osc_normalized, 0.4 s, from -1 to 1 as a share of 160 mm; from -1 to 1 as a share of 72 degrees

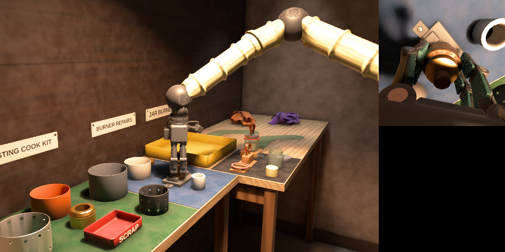R 813 -106 918, 1 1 -100, -48 88 0, 56. Base. Camera 320 854 1298, 42 -88 -22, -90 -43 1

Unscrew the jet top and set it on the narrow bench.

[-0.002, -0.001, 0.003, -0.002, -0.004, 0.638, 0.18, 0.000, 0.000, 0.000]
